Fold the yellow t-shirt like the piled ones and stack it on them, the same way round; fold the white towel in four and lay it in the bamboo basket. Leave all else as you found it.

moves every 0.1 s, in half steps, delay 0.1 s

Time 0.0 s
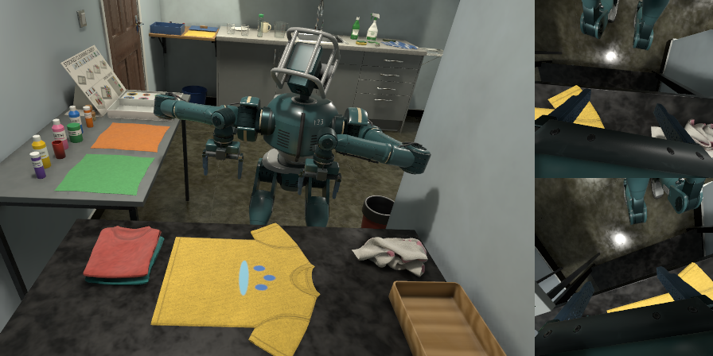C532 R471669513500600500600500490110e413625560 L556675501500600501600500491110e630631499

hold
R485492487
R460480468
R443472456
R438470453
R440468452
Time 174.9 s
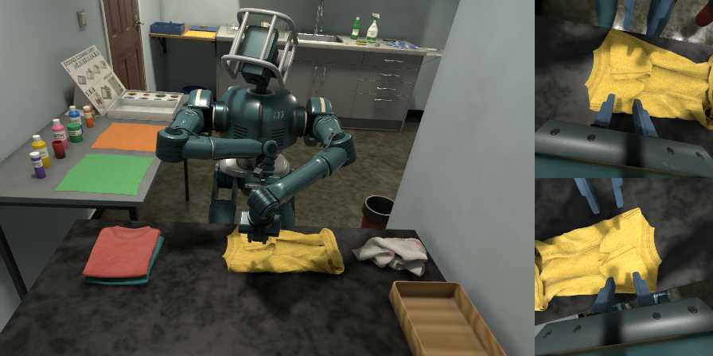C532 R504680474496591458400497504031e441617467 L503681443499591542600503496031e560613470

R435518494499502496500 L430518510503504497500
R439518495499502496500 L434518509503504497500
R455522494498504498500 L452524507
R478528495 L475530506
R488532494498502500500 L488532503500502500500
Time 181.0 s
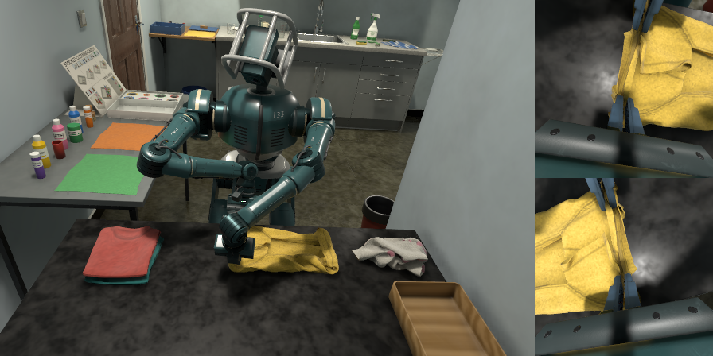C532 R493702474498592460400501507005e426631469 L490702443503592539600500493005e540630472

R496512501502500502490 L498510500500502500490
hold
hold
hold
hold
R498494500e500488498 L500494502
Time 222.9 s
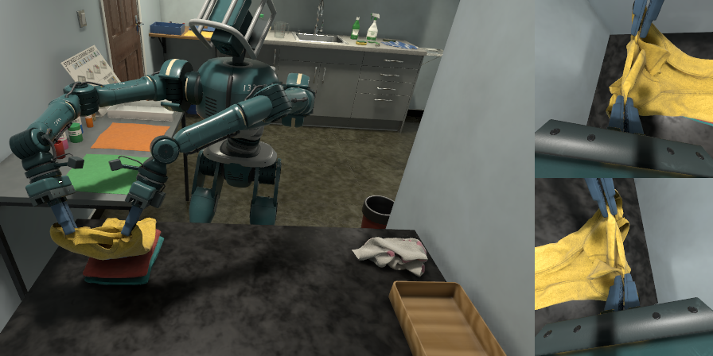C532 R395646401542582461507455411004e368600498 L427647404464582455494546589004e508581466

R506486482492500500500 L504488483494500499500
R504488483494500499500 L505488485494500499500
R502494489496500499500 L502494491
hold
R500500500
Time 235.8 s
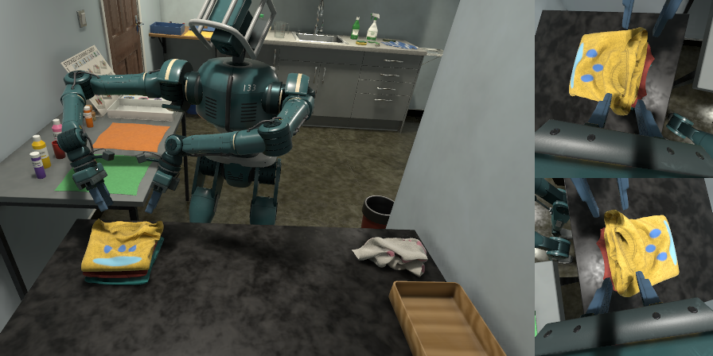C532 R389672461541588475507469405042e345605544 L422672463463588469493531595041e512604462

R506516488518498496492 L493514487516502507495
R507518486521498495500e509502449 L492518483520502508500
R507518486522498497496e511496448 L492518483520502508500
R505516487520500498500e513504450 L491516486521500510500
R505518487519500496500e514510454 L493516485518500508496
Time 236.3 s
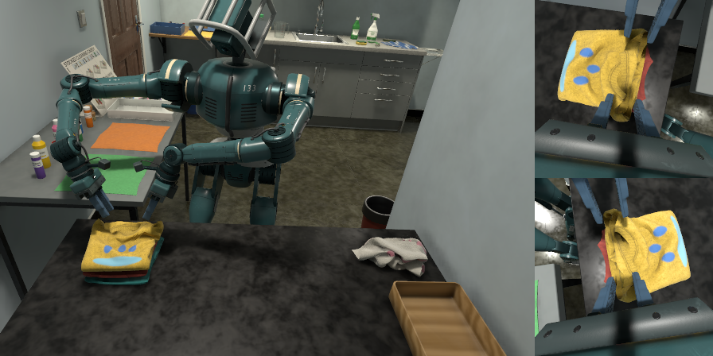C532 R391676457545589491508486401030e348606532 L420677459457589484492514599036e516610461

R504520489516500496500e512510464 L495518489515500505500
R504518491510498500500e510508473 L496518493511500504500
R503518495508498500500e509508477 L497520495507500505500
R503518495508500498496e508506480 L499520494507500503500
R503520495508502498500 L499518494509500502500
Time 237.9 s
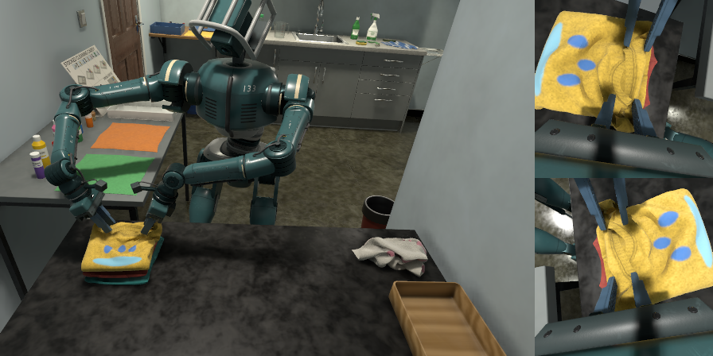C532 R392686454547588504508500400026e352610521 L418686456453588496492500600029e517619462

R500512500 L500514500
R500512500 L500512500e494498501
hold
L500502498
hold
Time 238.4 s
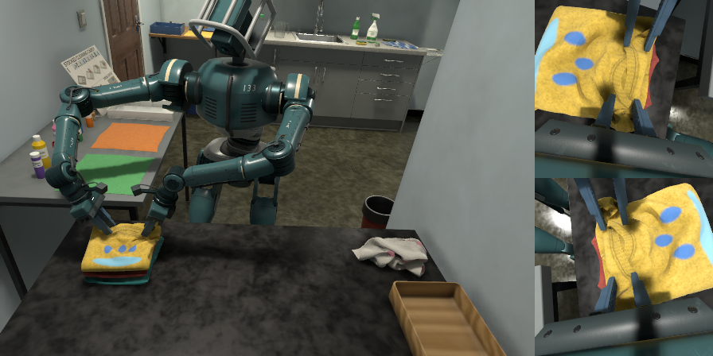C532 R392688454547588504508500400026e352611520 L418689457453588496492500600029e516619463

hold
R500502500 L500502500
R500504500 L500504500
hold
hold
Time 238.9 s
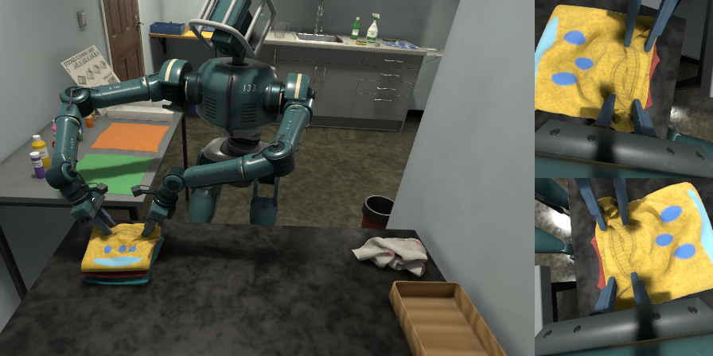C532 R392689455547588504508500400026e352611520 L418689456453588496492500600029e516620463

R500502500
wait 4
R500502500 L502504500
R500504498 L502506500
L500506500
R500502500
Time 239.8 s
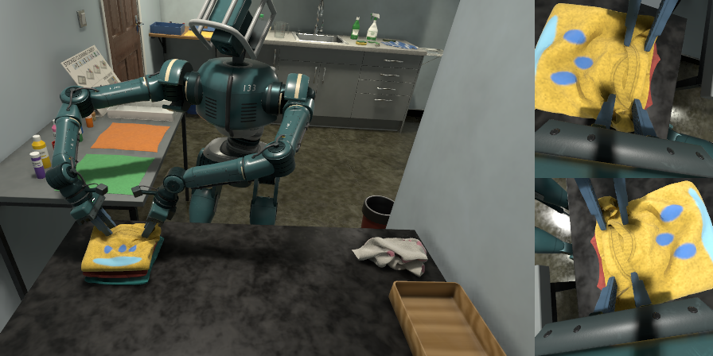C532 R392689454547588504508500400026e353611520 L419690457453588496492500600029e517620463

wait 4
R500502500
hold
hold
R500504498 L500504500
R500506498 L500506500
R500506500
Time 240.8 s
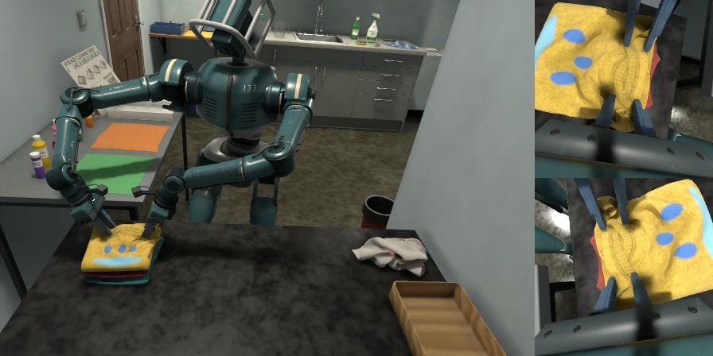C532 R392690454547588504508500400026e353611520 L418690457453588496492500600030e516620463

hold
hold
R500506500 L500506498
R500508500 L500508498
L500508500
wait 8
R500506500500500500493 L502508500500500500490
hold
R500506500500500500493
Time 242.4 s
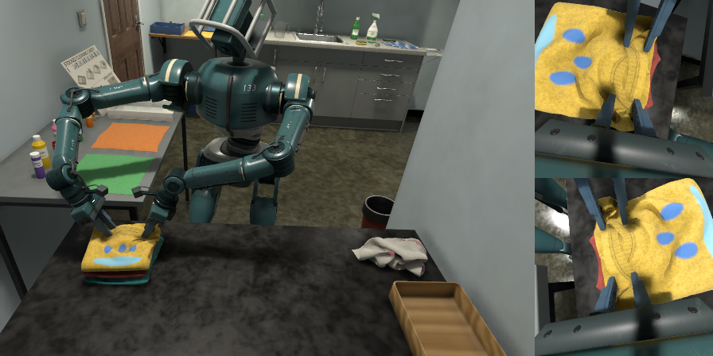C532 R392690454547588504508500400026e353612520 L418691457453588496492500600030e516620463

L500508498
hold
hold
hold
hold
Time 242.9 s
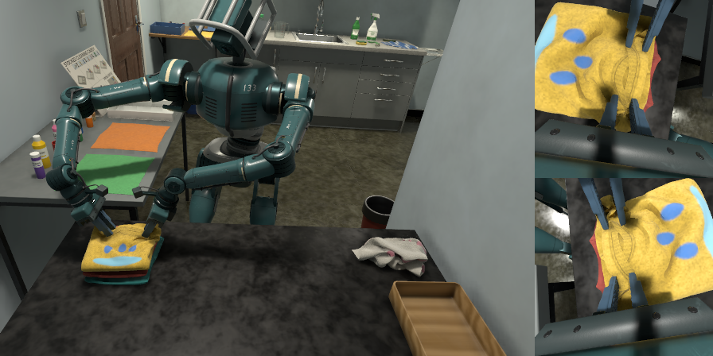C532 R392690455547588504508500400019e353612520 L418691456453588496492500600021e517620463

R500506498500500500493 L500508500500500498490
L500508500500500498490
L500506500502500498495
L500506498502500500500
L500508498
hold
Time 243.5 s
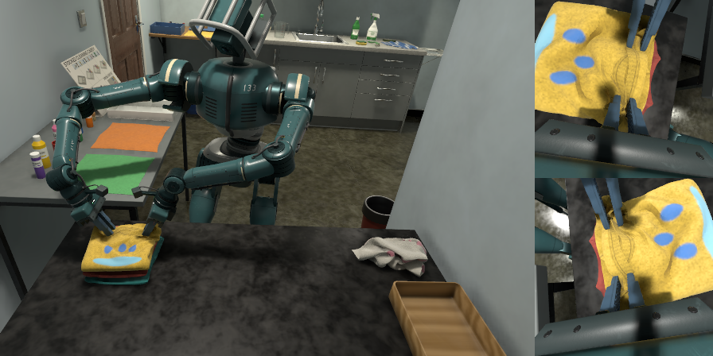C532 R392690454547588504508500400014e353612520 L418691457453588496492500600013e516620463

hold
R498506500500500500493 L500508498500500498493
R498506500500500500493 L500506498500500498493
L500506500500500498494
L500508500
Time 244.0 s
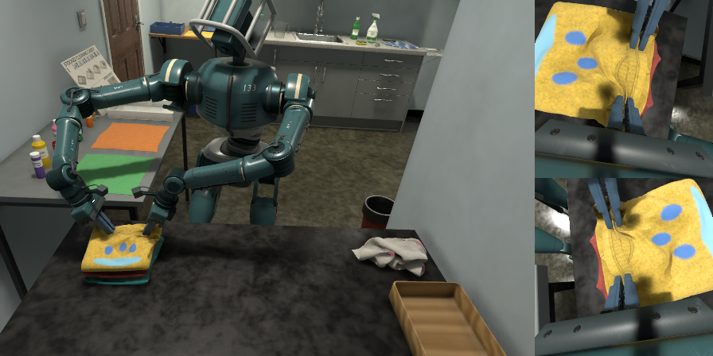C532 R392690455547588504508500400005e353612520 L418691456453588496492500600006e516620463

hold
hold
hold
L500506500500500500490
hold
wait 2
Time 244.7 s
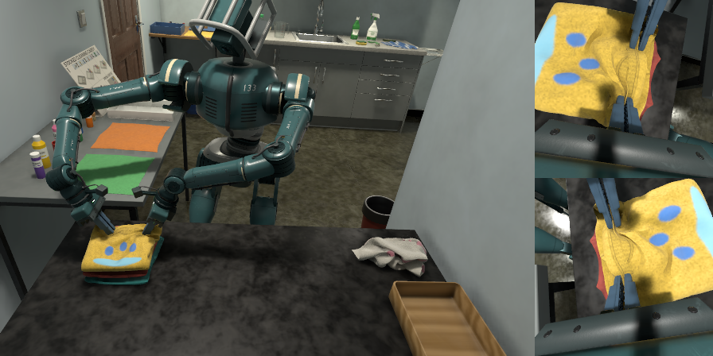C532 R392690455547588504508500400005e353612520 L418691457453588496492500600003e516620463

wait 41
R500500500498502500500 L500502502498500498500
R498494502496502501500 L501494504496500499500
R498488502494500499500 L499490504496500499500
R498486502492500500500 L499486506494500499500
R498484502492500500500 L499484506494502499500
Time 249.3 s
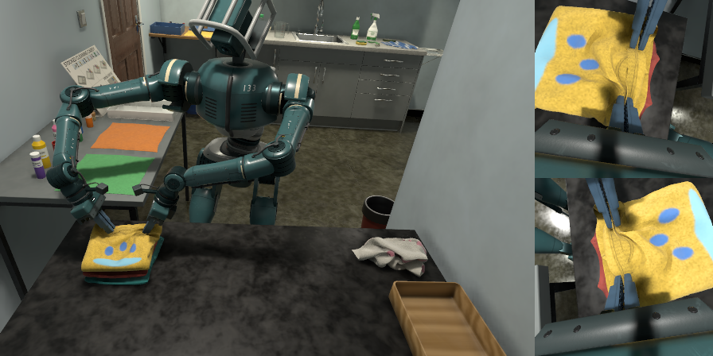C532 R392688455547588501508497400004e351611523 L418689457453588493492503600003e517619462

R501484506494500499495 L499484506493500497500
R500486510492500500500 L498486511491500498500
R499490515487500499500 L497490515487500499500
R498490517485500497500 L500490516485500499500
R499490515487500499500 L499490515485500499500
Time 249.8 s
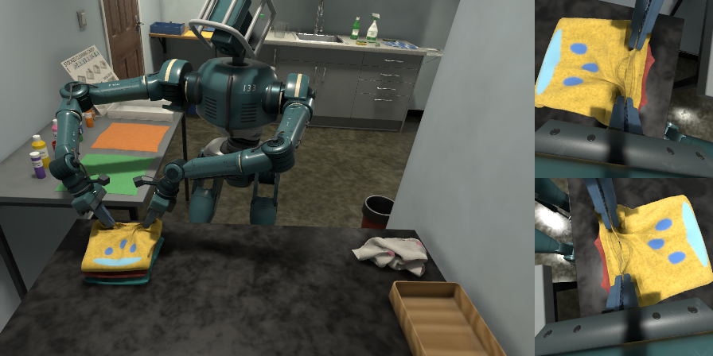C532 R392685457547588494508489401002e349609528 L418686460454588487492511599003e516616462

R500494508492500500500 L498494511
hold
hold
R500500500 L500500500
hold
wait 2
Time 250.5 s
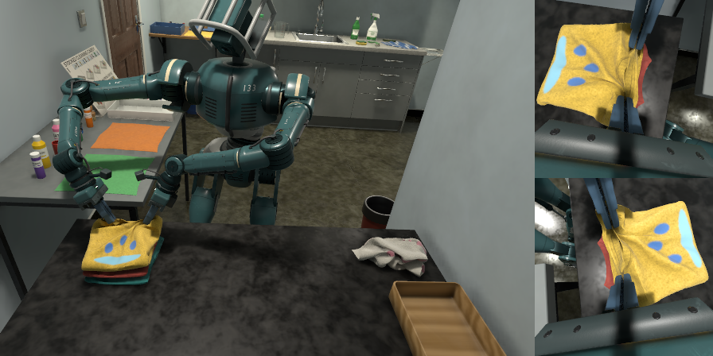C532 R391684459548587488508483402002e348609533 L418684462454587481492517598003e515614462

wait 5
R499502506494500499500 L501502504494500499500
R498504511487500499500 L500504510487500499500
R497504515485500497500 L499504513485500499500
R497504513485500497500 L500504510485500499500
R499504513487500499500 L500504510485500497500
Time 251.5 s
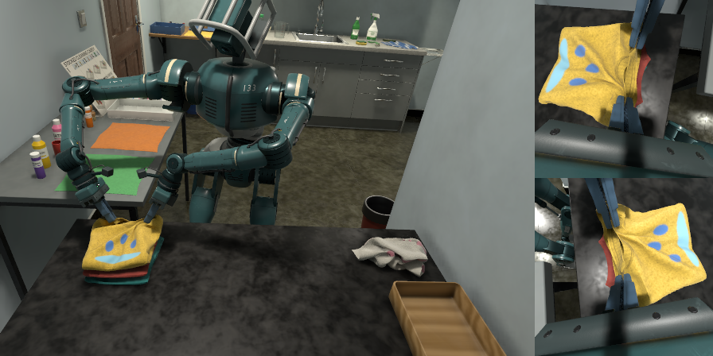C532 R391684461549585481508475404002e347609538 L418685463455585474492525597003e513614462

R499504513485500499500 L501504512485500497500
R499506513485500499500 L500506510485500499500
R499508513485500499500 L500508508485500499500
R498508511485500499500 L500510508485500499500
R496508511487500499500 L500510510485500499500
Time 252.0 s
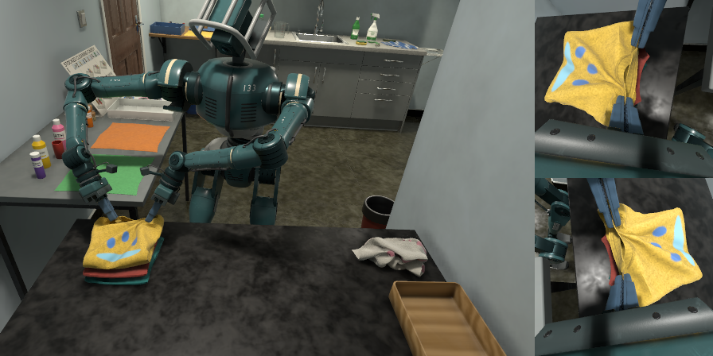C532 R391686465549581469508461408002e345608546 L418687466456581462493539592003e509615464

R498508509487500497500 L500510510485500499500
R500508508487500497500 L500508508487500499500
R499506506492502500500 L499504504491500498500
R498502502496502501500
hold
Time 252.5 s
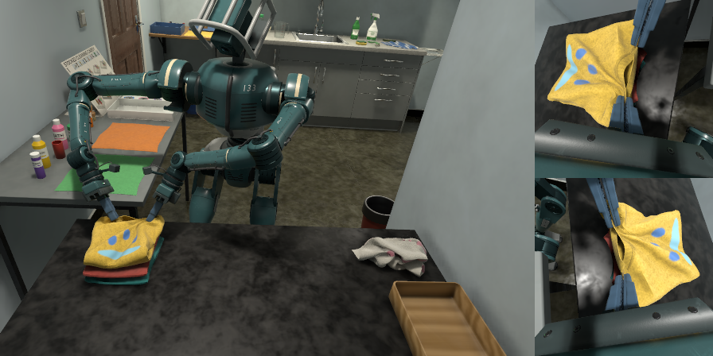C532 R390688467550578462507453412002e345608550 L418688468457578455493547588003e506617465

hold
R500500500
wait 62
R500502498 L502504498
R499506496 L501506494e498498500
R501506496 L502506491e498498500
R501506496500500500516 L500506492500500500515e500500500
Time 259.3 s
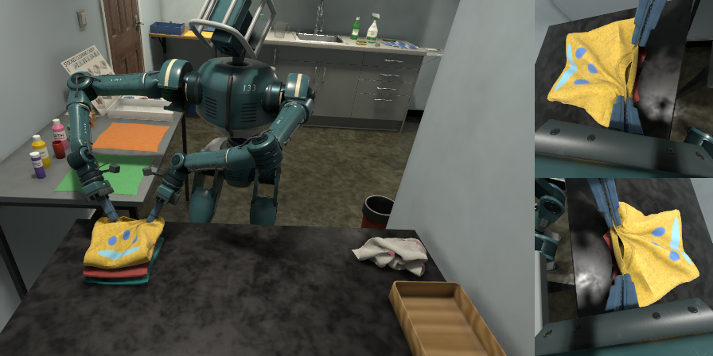C532 R390688466550578462507453412002e345608549 L418689467457578455493547588003e506616465

L501504494e500502500
R500502498 Le500502500
hold
hold
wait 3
R497492507 L504492507
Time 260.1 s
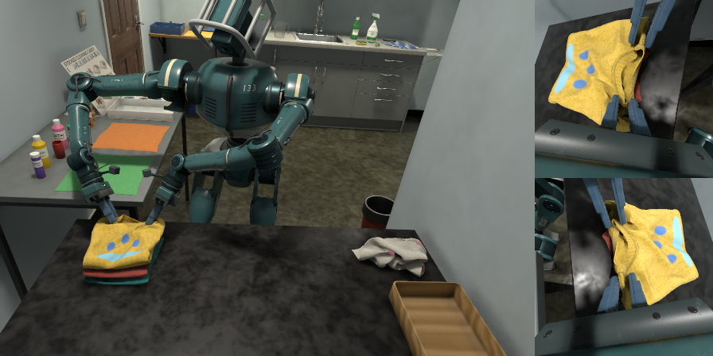C532 R390689466550578462507453412018e345609549 L418689466457578455493547588018e507617465

R494484512502500500500 L505484513502500502503
R491478514 L506478515
R491478512504500501506 L506478515504500499504
R492474508507500503500 L507476511506498499500
R492472502509500504506 L506472507510498498504
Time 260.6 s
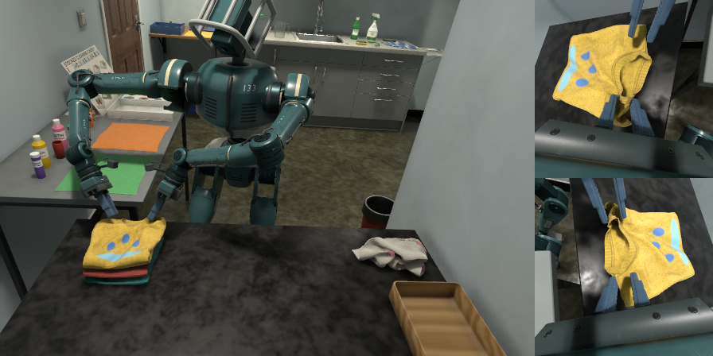C532 R388684468549579464507456411024e345607553 L420684470457579457493544589025e508614464

R494472499510500506500 L507470503511498495500
R494472499512502506505 L507470503511498495505
R494470499512502506500 L507470503512498497500
R494468499512502506505 L507468503512498497505
R495464487514502507500 L508466492515498494500e515468493
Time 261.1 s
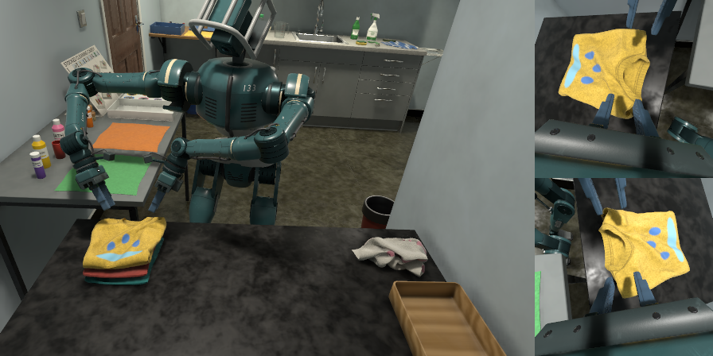C532 R387675468545585472507465407039e345605553 L422676470460585465493535593039e511609463

R495462477516502509505 L510460479517498494506e521466491
R493458471518502508500e501494452 L508456472519498494500
R493458471519502510506 L508456473521498493505
R495456470519500510500 L510456473519498494500
R496460472516500509500 L511460475518498496500
